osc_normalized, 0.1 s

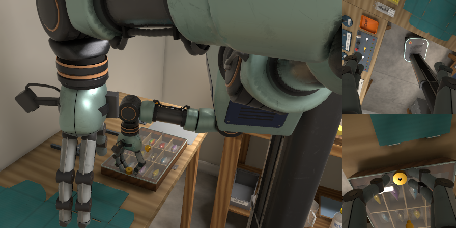R 338 -229 54, 0 0 -100, 89 -46 0, 33, tips 0 -25 145, 12 25 147, -12 24 147. L 314 327 460, 0 0 -100, 0 -100 0, 126, tips 0 75 145, 12 -74 147, -12 -74 147. Base. Camera 204 697 763, 0 -89 -46, -100 -4 7

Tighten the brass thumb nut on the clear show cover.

[0.000, -0.002, -0.003, -0.001, 0.000, 0.336, 0.47, 0.000, 0.000, 0.000, 0.000, 0.000, 0.000, 0.000, 0.000, 0.000, 0.000, 0.000, 0.000, 0.000, 0.000, 0.000, -1.00, 0.000, 0.000, 0.000, 0.000, 0.000, 0.000, 0.000, 0.000, 0.000, 0.000, 0.000, 0.000]
